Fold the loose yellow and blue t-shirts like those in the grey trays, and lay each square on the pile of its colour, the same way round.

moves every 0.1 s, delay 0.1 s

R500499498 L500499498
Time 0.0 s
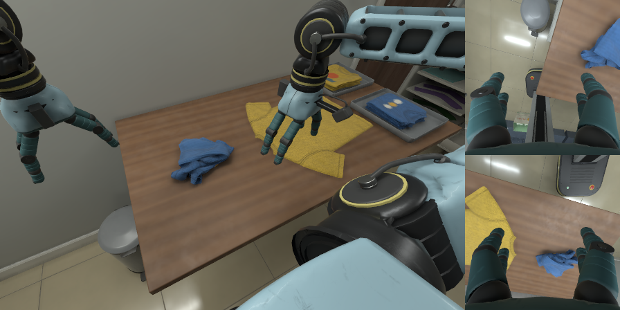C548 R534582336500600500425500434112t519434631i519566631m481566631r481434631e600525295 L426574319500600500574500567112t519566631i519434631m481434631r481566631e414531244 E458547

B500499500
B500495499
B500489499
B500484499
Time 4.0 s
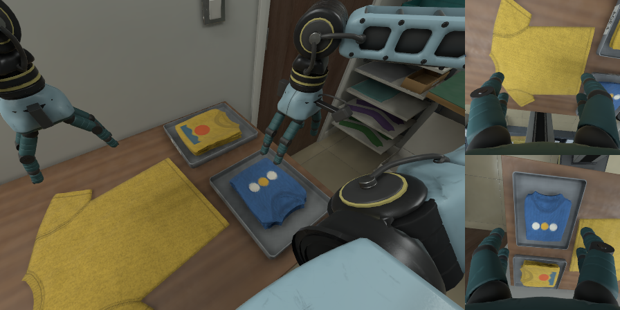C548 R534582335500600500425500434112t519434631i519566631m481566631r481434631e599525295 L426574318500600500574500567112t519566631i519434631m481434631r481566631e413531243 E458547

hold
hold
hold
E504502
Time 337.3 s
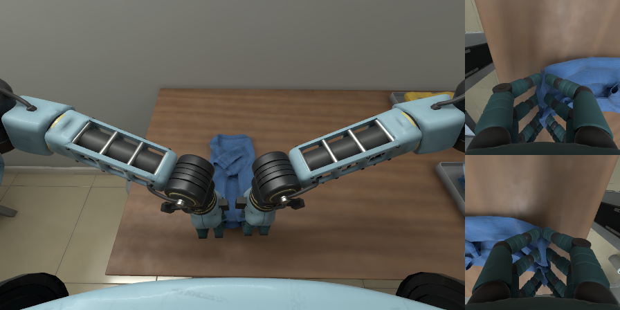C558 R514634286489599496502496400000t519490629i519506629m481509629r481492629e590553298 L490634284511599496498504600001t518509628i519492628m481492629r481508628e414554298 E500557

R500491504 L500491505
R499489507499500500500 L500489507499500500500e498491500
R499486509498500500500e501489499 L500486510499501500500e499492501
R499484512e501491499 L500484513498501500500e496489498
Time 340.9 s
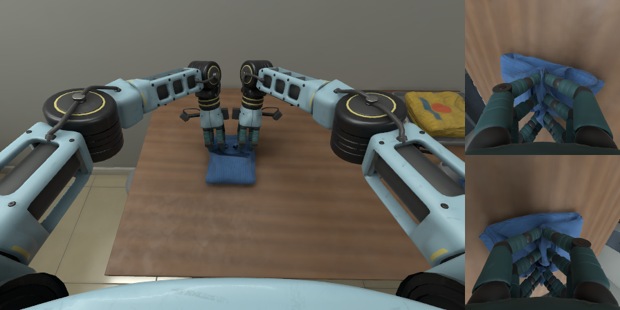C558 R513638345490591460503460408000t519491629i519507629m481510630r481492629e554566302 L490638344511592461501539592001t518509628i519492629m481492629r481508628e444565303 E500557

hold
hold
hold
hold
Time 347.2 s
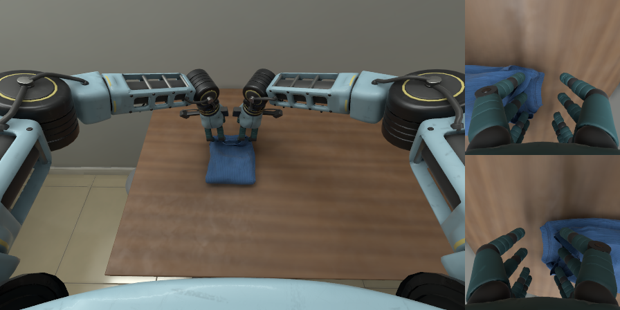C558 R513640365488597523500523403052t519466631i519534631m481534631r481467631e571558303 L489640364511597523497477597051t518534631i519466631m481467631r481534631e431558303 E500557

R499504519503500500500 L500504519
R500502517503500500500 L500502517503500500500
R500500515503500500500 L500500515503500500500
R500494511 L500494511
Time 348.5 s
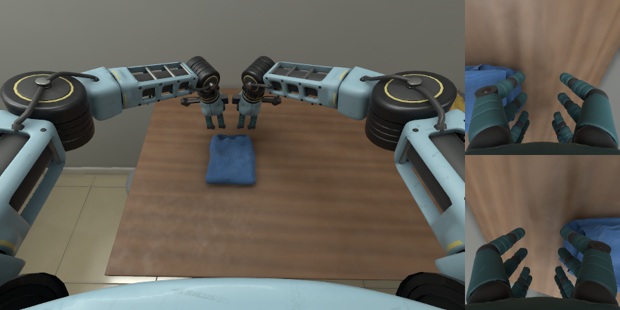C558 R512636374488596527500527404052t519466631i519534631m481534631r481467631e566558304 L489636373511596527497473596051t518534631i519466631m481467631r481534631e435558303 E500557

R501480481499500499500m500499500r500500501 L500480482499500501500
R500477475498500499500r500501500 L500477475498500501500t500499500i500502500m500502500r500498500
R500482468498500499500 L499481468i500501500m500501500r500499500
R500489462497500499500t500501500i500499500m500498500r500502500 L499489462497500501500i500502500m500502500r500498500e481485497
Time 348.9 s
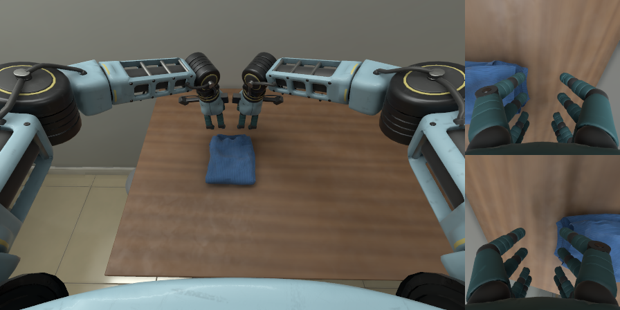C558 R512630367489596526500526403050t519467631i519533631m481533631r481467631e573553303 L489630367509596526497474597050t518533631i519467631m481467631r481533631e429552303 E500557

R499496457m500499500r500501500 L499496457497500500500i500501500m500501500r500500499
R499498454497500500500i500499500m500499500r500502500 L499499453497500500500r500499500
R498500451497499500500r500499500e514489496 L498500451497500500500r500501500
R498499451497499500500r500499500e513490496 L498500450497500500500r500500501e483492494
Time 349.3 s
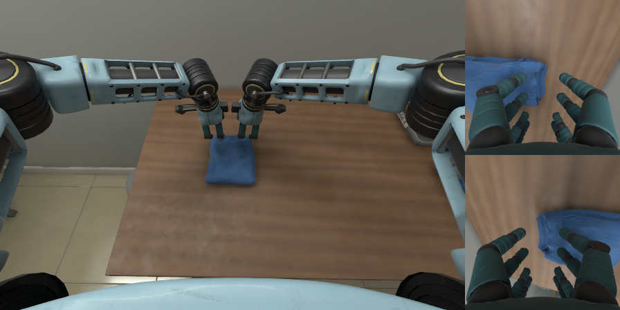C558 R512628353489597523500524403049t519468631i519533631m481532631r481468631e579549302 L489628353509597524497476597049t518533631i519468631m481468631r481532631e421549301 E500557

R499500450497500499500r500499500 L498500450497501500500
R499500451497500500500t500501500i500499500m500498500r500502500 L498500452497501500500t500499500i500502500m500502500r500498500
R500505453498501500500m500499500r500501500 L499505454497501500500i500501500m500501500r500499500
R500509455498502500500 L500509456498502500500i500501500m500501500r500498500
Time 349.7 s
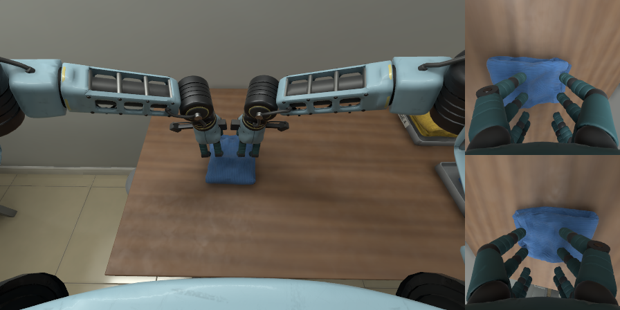C558 R511628337489597521500521402048t519468631i519532631m481532631r481468631e584546300 L488628336509597521498479598048t518533631i519469631m481469631r481532631e416546299 E500557

R500514459 L501514460t500499500r500499500
R500517463499502500500 L501517464499502500500
R501516470 L500516471499502500500
R501513478 L500512479e502503501
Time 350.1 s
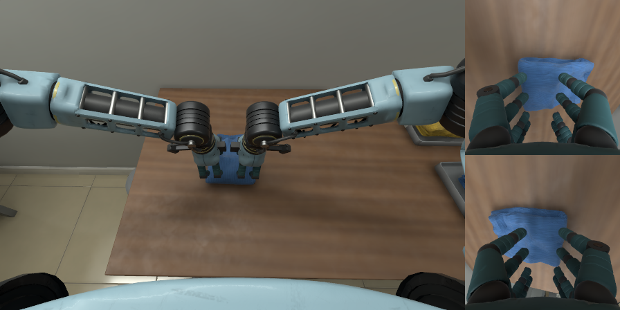C558 R511633323490597520498520402048t519468631i519532631m481531631r481469631e585548300 L488633323510597520500480598047t518532631i519469631m481469631r481531631e414548298 E500557

R501507487 L500507487e503500501
Le503500501
R500501497
hold
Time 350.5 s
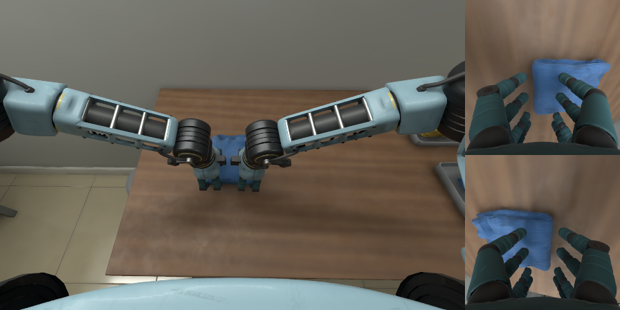C558 R512636319490597520497520402048t519468631i519532631m481531631r481469631e585549300 L488636319510598520501480598047t518532631i519469631m481469631r481531631e415548298 E500557

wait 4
R500500500 L501500500
hold
hold
hold
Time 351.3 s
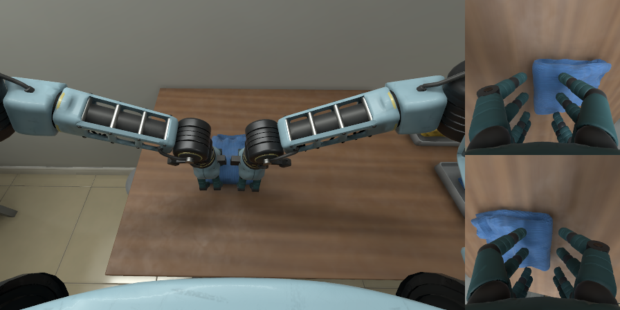C558 R511636319490598520497520402048t519468631i519532631m481531631r481469631e585549300 L488636319510598519501480598047t518532631i519469631m481469631r481531631e415549298 E500557

R500503499500501500500 L500503500
R500507500 L500508501
R500512501 L500512501
R500514501e494505503 L500515501
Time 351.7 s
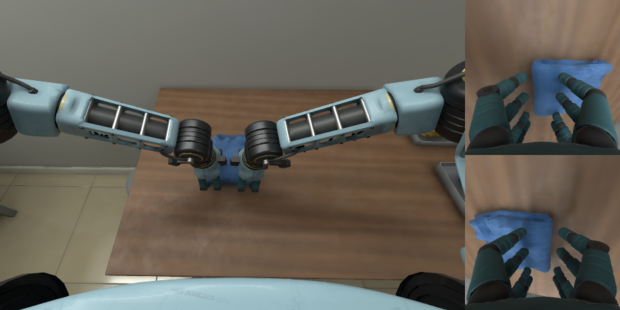C558 R511638319490598520497519402048t519468631i519532631m481531631r481469631e585550300 L488638320510598519501480598047t518532631i519469631m481469631r481531631e415550299 E500557

R500516501 L500516501501501500500
R500516501501500499500 L499516501
R500514501 L499514501
R500512501 L500512501
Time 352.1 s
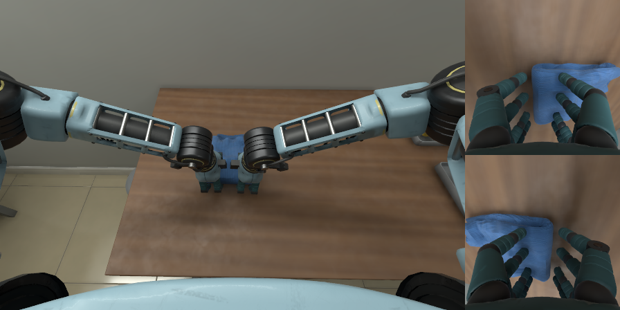C558 R511643320491598520497520402047t519468631i519532631m481531631r481469631e582552301 L488643320510597520501480598046t518532631i519469631m481469631r481531631e416553299 E500557

hold
hold
L500501499
hold
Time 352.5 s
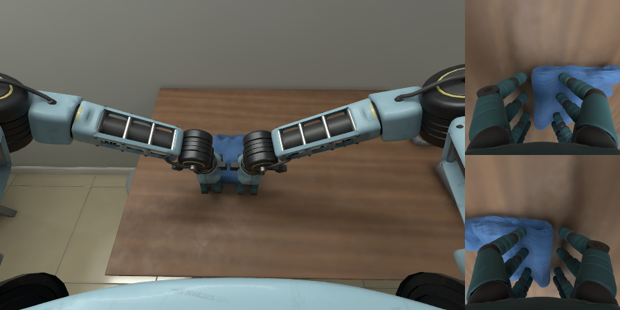C558 R511645320491598520497520402047t519468631i519532631m481531631r481469631e582554301 L488645321510597520501480598046t518532631i519469631m481469631r481531631e417554299 E500557

R500500499
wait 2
R500500499 L500500499
R500501499 L500501499
R500503499 L500502499
R500503499 L500503499
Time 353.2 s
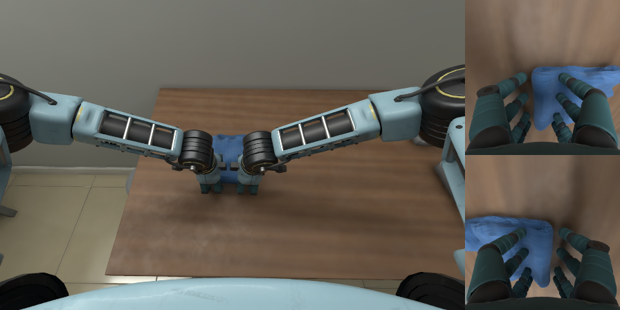C558 R511646320491597520497520402047t519468631i519532631m481531631r481469631e582554301 L488646321510597520501480598046t518532631i519469631m481469631r481531631e417555299 E500557

R500503499 L500503499
R500503499 L500503499r500501500
R500504499 L500503499
Li500499500r500501499
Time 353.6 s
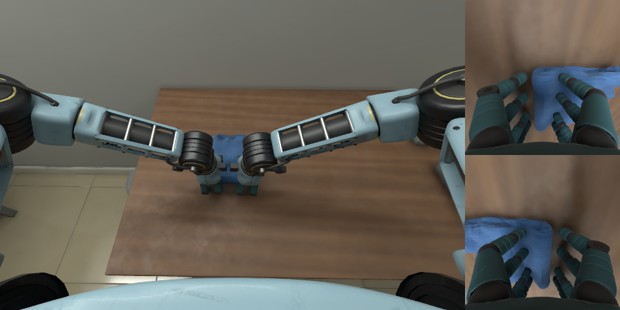C558 R511647320491598520497520402046t519468631i519531630m481531631r481469631e581555302 L488647321510597520502480598045t518532631i519470631m481469631r481531631e417555300 E500557

Ri500500501
hold
Ri500501502
R501502501t500501500i500502502 Li500497501r500499500
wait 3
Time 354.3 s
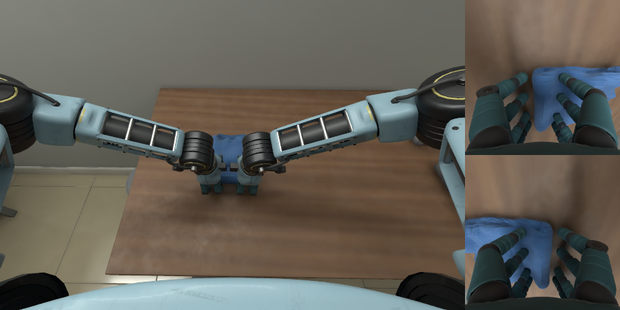C558 R511647321491598520497519402045t519469631i519530631m481531631r481469631e581555302 L488647321510598520501480598045t518532631i519470630m481469631r481531631e417555300 E500557

R501503500501500501500t500501500i500499500m500498500r500502500 Lt500499500i500499501m500501500
R501503500502500501500t500509498i500486497m500486497r500514497 Lt500491498i500513498m500514497r500487498
R501502500503499501500t500517495i500474492m500474492r500526492 L500503500502499499500t500482495i500526493m500527492r500474493
R500502501503499501500t500526491i500461483m500462483r500538483 Lt500473490i500539483m500539482r500461483
R500500500503500501500t500524491i500467484m500467484r500533484 L500500499503499499500t500475491i500534483m500534483r500466483
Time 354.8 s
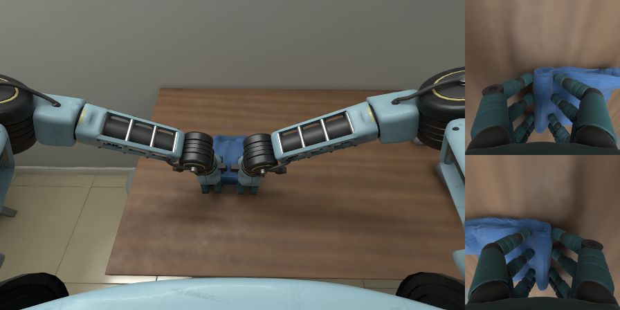C558 R511647320491597522497521402009t519484627i519509625m481510625r481489626e582555301 L488647321510597521501479598008t519515627i519491626m481490626r481512626e417556299 E500557

R500500498503500501500t500512497i500484494m500484494r500517493 L499500498503500500500t500487496i500516493m500517493r500482492
R500501498503500500500t500508499i500491498m500489497r500514496 L499501498503500500500t500491498i500511496m500512496r500486495
R500502499503500500500t500503500i500497500m500495499r500507499 Lt500496500i500505499m500505499r500492498
R500502499t500498502i500506503m500504502r500498502 L500502499502500500500t500502502i500495503m500495503r500501502
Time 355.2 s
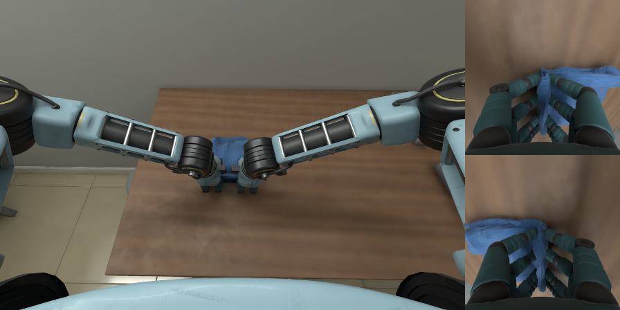C558 R511647320490596525497525403006t519486628i519508627m481510627r481488628e582555301 L488648321511596524500476597006t518514628i519491627m481491627r481513627e417556299 E500557

R500502499502500500500t500494503i500512504m500510504r500492503 L500502499503500500500t500507503i500489504m500489504r500507503
R500502499502500500500t500495503i500510504m500509504r500493503 Lt500505503i500490504m500491504r500506503
R500503500503500500500i500508503m500508503r500493503 L500502500503500500500i500492503m500492503r500506503
Ri500505502m500503501r500496502 Li500495503m500497502r500503502
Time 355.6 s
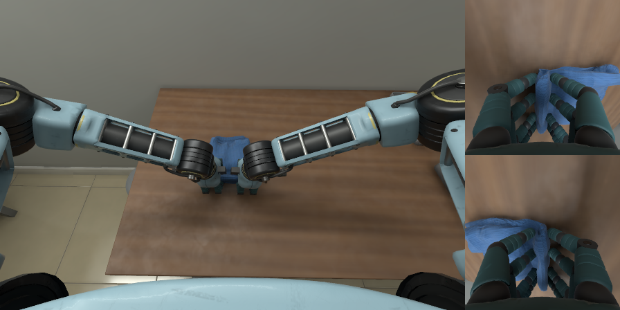C558 R511648320490596528497528404017t519481631i519515629m481519631r481483630e582556301 L488648321511596527500473596017t518519631i519486629m481482631r481518630e417556300 E500557

R500503500502500500500t500510496i500488496m500484494r500514495 L500503500502500500500t500490496i500512496m500516494r500485495
R500503500502500500500t500520491i500474488m500469485r500529486 L500503500502500500500t500479491i500527487m500532484r500469485
R500502500503500500500t500526486i500465478m500461476r500538476 L500502500502500500500t500473486i500535477m500539475r500461475
Rt500523488m500469479r500533478 L500501499503500500500i500531479m500533478
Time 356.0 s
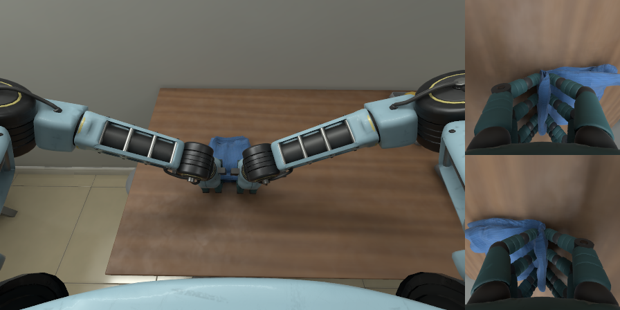C558 R511648320490595530497530405004t519487628i519507627m481509628r481489629e582556301 L488648321511595530500470595004t518513629i519492628m481490628r481512629e417557299 E500557

R501502498502501500500i500471480 L500502498r500466477
R500503499502501500500 L500502499502500500500
R500503499503500500500 L500502499502500500500
L500502499502500500500
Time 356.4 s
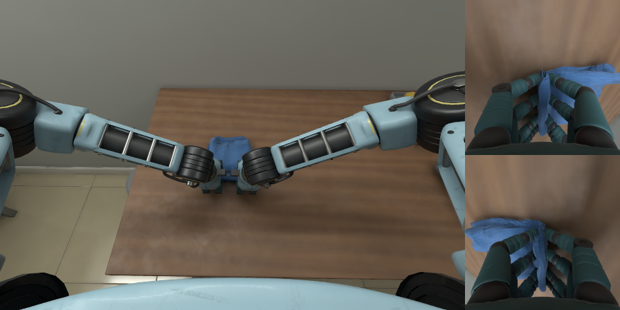C558 R511648321490594533496533406003t519488628i519507627m481509628r481489628e582557301 L488648321511594532500467595004t518512629i519492628m481491628r481512629e417557299 E500557

R501502499502500500500 L500502499502500500500
R501502499502500499500 L500502499502500500500
L500503499
R500503499
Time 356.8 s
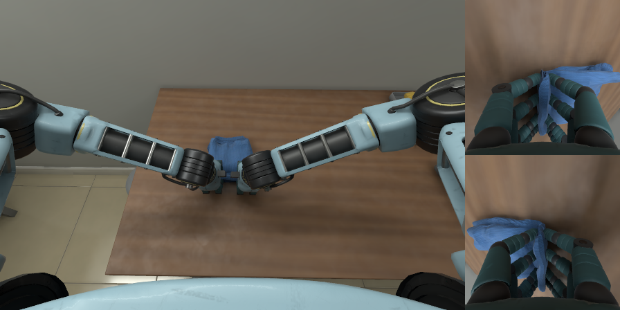C558 R511648320490593536497536407003t519488628i519507627m481509628r481489629e582557301 L488648321511593535500465594004t518512629i519492628m481491628r481512629e417558299 E500557

hold
hold
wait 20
R501499500499501500500 L500498500
R501495501498501500500 L500494500499500500500
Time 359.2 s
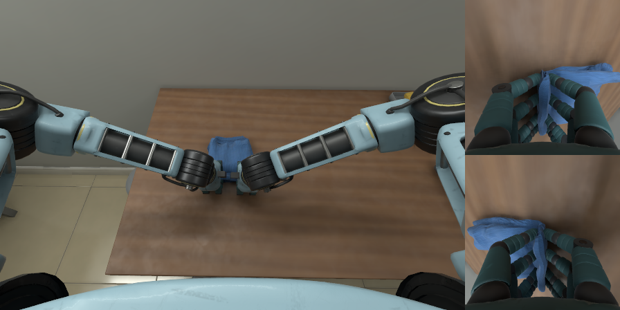C558 R511648320491593536497536407003t519488628i519507627m481509628r481489629e581557302 L488648321511593535500465594004t518512629i519492628m481491628r481512629e417558299 E500557

R501490502 L500489501498500500500
R501484503497500501500 L500484502498500500500
R501479503496500501500 L500478503497500500500t500483492i500524485m500525485r500472484
R501474505496500501500 L500474504497500500500t500488496i500516492m500517492r500480491
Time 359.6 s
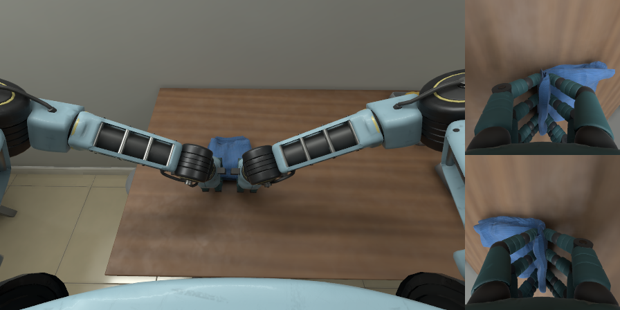C558 R511643321490594533496533406003t519488628i519507627m481509628r481489628e583554301 L488643322511594533500467594004t518512629i519492628m481491628r481512629e415555298 E500557

R501471507496500500500 L500471507496500500500t500492498i500512495m500512495r500485494
R500469510496499500500e503479498 L500469510495500500500t500491497m500513494e496480499
R500469512495499500500 L500468512495500500500i500513494m500515493r500484493e496479498
R500469514495500500500 L500468514495500500500t500490496e497481498
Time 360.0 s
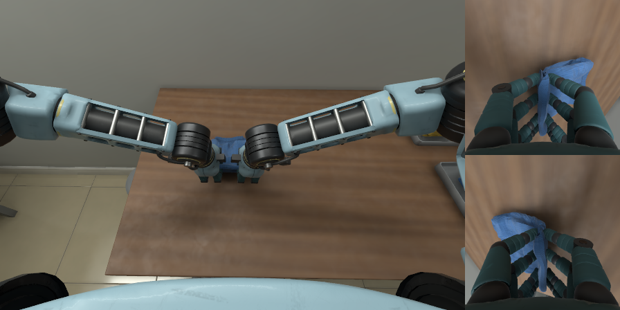C558 R512633324490595528496528404003t519488628i519507627m481509628r481489628e585548300 L488633325511595528500472596005t518513629i519491629m481490629r481512630e414549298 E500557

R500469514495500500500 L500469514495500500500i500514493e498483498
R500469515495500500500 L500469515495500500500
R500470516495499500500 L500470515495500500500
R499470517495499500500m500469479 L500470516495500500500
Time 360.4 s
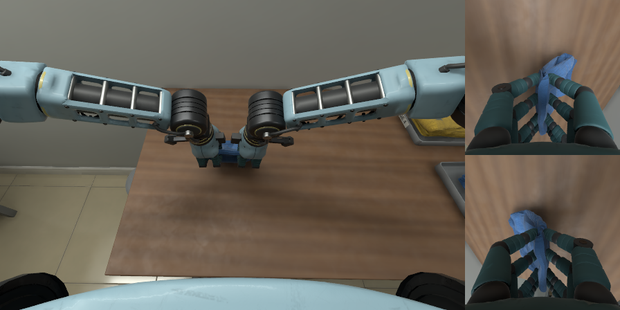C558 R511622330489597522496522403003t519488628i519507627m481509628r481489628e586543299 L488622330511597522500478598005t518512629i519491629m481490629r481512630e413543297 E500557

R500470517495498500500 L500470516495500500500
R500470516494498500500 L499470516495499500500
R500469513494499500500 L500469513495499500500
R500469511495499500500 L500468510495499500500
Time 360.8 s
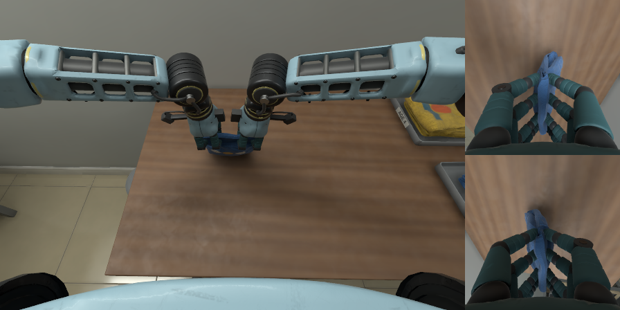C558 R511612336489598515498515401003t519488628i519508628m481509628r481489628e586540299 L488612336511598516499484599005t518512629i519491629m481489629r481512630e414540297 E500557

R500467509495499500500i500470479 L500467508495499500500r500484493
R500467507495498500500 L500466506495499500500
R500467504495498500500 L500467504495499500500
R500468501496499500500 L500468501496500500500
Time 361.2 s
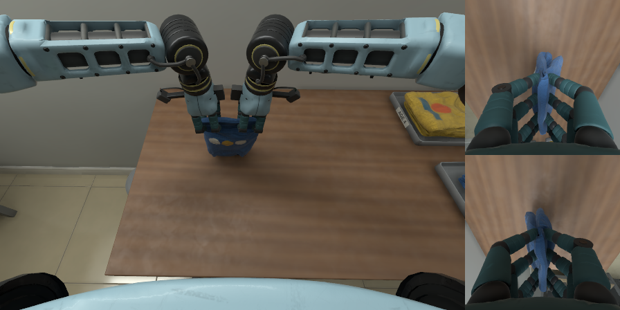C558 R511601339489599509500509400003t519489628i519508628m481509628r481490628e585536298 L488600338511599510498491600005t518512629i519491629m481489629r481512630e415536297 E500557

R500470496497499500500 L500470495497500500500
R500472491 L500472490497500500500
R500476487498500499500 L500475487t500489495i500517492m500518491r500482491
R500480486e501488496 L500480486t500486494i500520489m500522489r500478489
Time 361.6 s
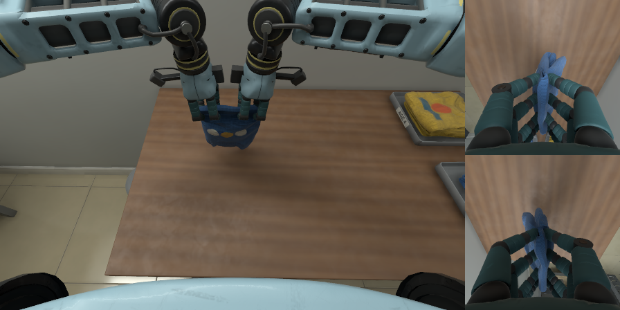C558 R511591336489599506501506400003t519489628i519508628m481509628r481490628e585533297 L488591336511599506498494600005t518512629i519491629m481489629r481511630e415533296 E500557

R500485488498500500500 L500485488499500500500t500484493i500524487m500525486r500475486
R500489490 L500489490t500482491i500527483m500529483r500471483
R500494493 Lt500480489i500531479m500532479r500468479
R501497496 L500497496t500477487i500534476m500535475r500466476
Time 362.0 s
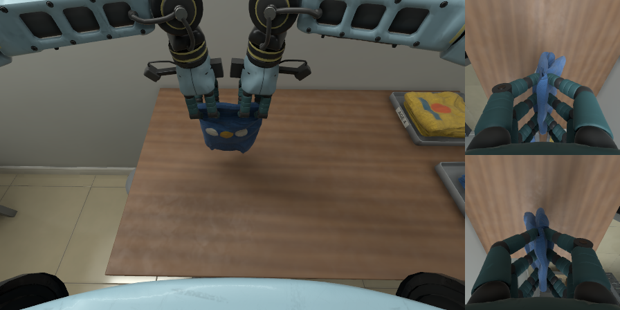C558 R511587333489599505501505400003t519489628i519508628m481509628r481490628e586530296 L488586333511599505498495600004t518511629i519491629m481489630r481511629e414531295 E500557

L500499498
hold
Lr500466476
hold
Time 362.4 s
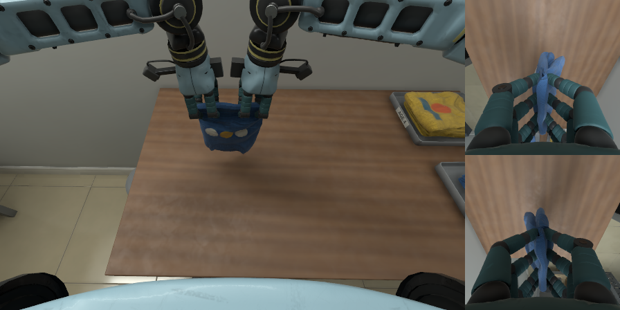C558 R511586333489599505501505400003t519489628i519508628m481509628r481490628e586530296 L488586332511599505498495600004t518511629i519491629m481490630r481511629e414531295 E500557

hold
hold
hold
hold
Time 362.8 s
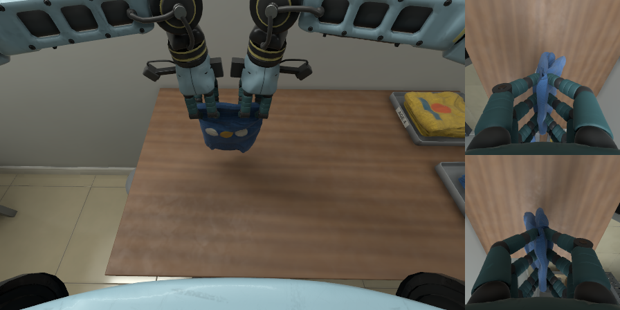C558 R511586333489599505501505400003t519489628i519508628m481509628r481490628e586530296 L488586332511599505498495600004t518511629i519491629m481490630r481511629e414531295 E500557

hold
hold
hold
hold
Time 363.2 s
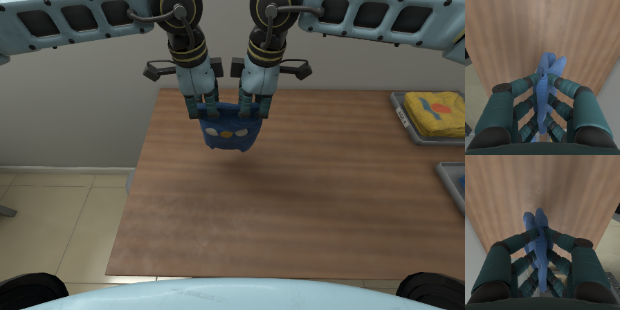C558 R511586333489599505501505400003t519489628i519508628m481509628r481490628e586530296 L488586332511599505498495600004t518511629i519491629m481490630r481511629e414531295 E500557

hold
hold
B500499500
B500495500
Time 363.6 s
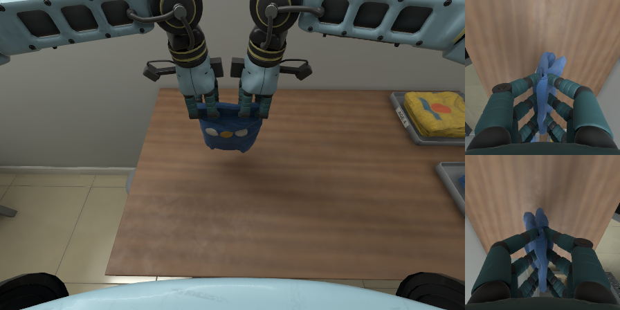C558 R511586333489599505501505400003t519489628i519508628m481509628r481490628e586530296 L488586332511599505498495600004t518511629i519491629m481490630r481511629e414531295 E500557

B499488500
B499482500
R504500499500500500500 L504499498500500501500 B499476500
B498470500
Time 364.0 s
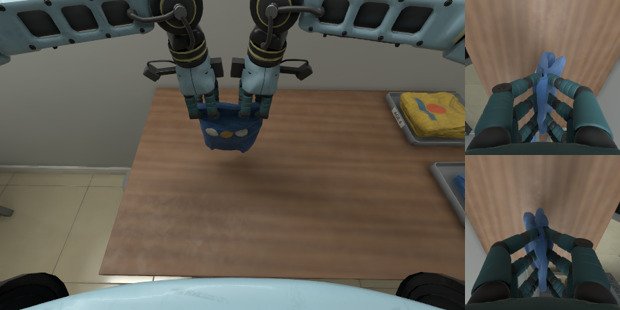C558 R512586333489599505501505400003t519489628i519508628m481509628r481490628e587530296 L488586332511599505498495600004t518511629i519491629m481490630r481511629e415531295 E500557

R502500499 B498465501
B498460501
B498455500
B497451500
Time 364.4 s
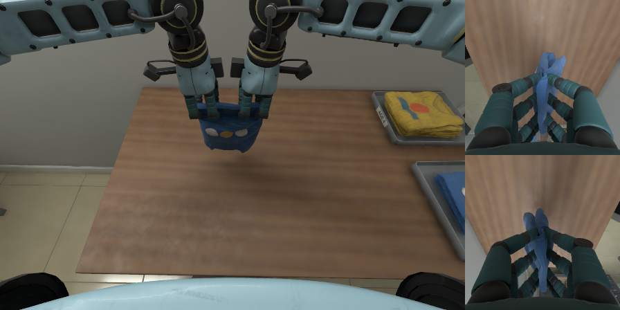C558 R512586333489599504501505400003t519489628i519508628m481509628r481490628e587530296 L488586332511599505498495600004t518511629i519491629m481490630r481511629e415531295 E500557

B497447501
B497443501
B497439501
B496437500
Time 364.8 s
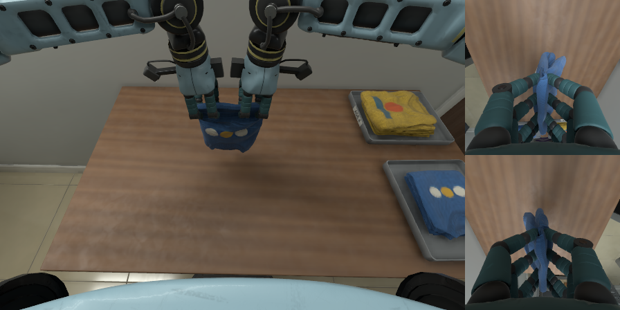C558 R512586333489599504501505400003t519489628i519508628m481509628r481490628e586530296 L488586332511599505498495600004t518511629i519491629m481490630r481511629e414531295 E500557

B496435500
B496433501
B496431501
B496430501
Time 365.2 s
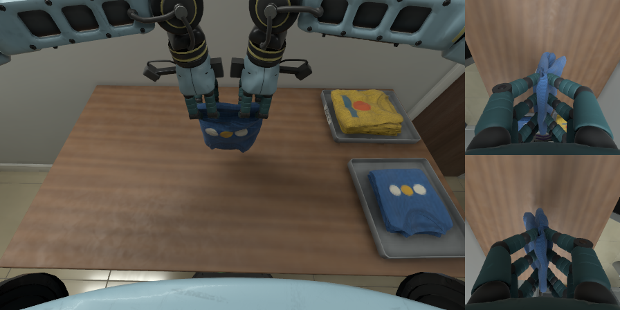C558 R511586333489599504501505400003t519489628i519508628m481509628r481490628e586530296 L488586332511599505498495600004t518511629i519491629m481490630r481511629e414531295 E500557

B496430501
B496431501
B496432500
B497433500
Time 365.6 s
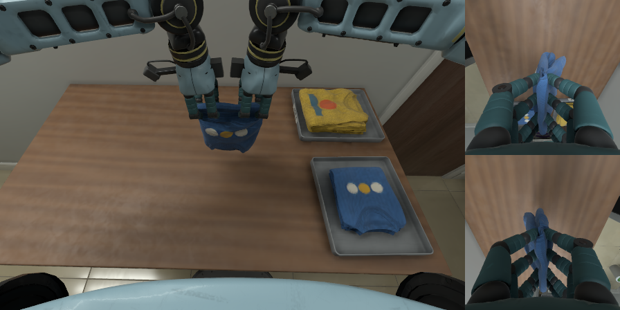C558 R511587333489599504501505400003t519489628i519508628m481509628r481490628e586530296 L488586332510599505498495600004t518511629i519491629m481490630r481511629e414531295 E500557

B497435501
B497438501
B496441501
B496444500
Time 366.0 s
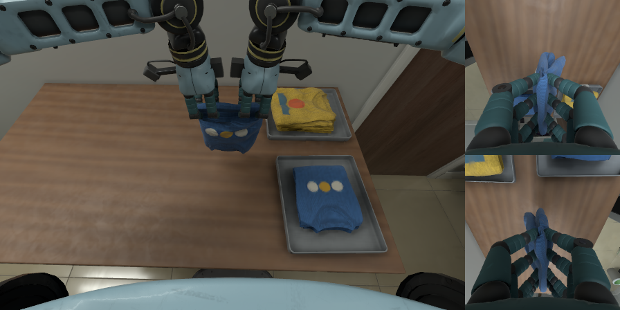C558 R511587333489599504501504400003t519489628i519508628m481509628r481490628e585530296 L488586332510599505498495600004t518511629i519491629m481490630r481511629e414531295 E500557

B497447500
B498452501
B498457501
B498462500
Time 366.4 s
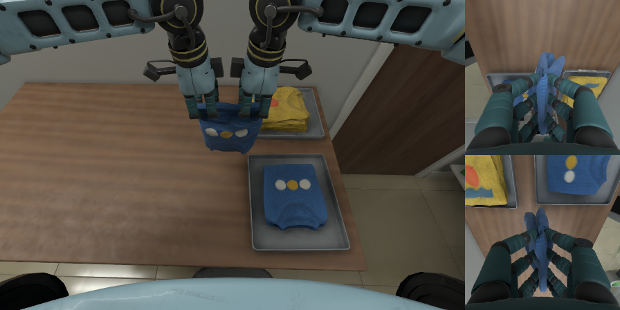C558 R511587333489599504501505400003t519489628i519508628m481509628r481490628e585530296 L488586332510599505498495600004t518511629i519491629m481490630r481511629e413531295 E500557

B498467500
B498472501
B499478501
B499484500
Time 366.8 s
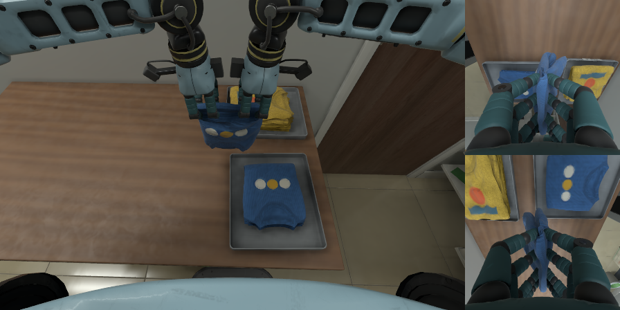C558 R511586333489599505501505400003t519489628i519508628m481509628r481490628e585530296 L488586332510599505498495600004t518511629i519491629m481490630r481511629e413531295 E500557

B499491500
hold
hold
hold
